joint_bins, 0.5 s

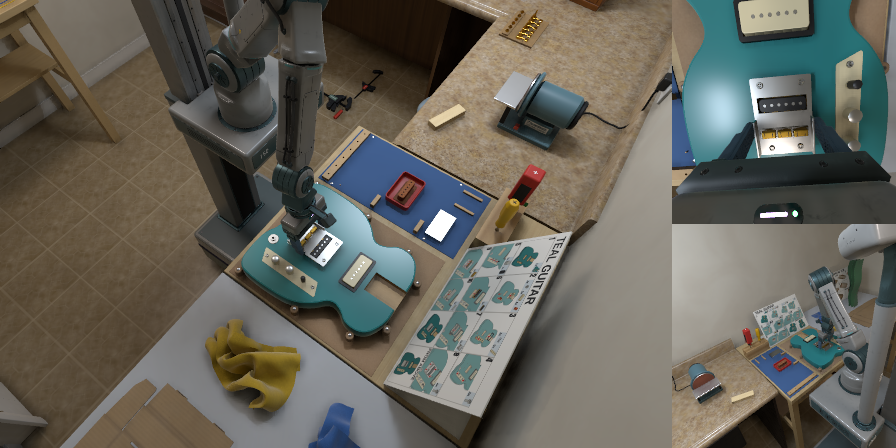R joints 2 35 -32 129 62 25 -86, 426 -192 69, 16 0 -99, -1 -100 0, 83. Torso joints 607. Base. Camera 748 -555 988, -28 41 -87, 82 58 1

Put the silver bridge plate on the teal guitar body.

134 132 136 128 137 123 119 170 128 128 128 128
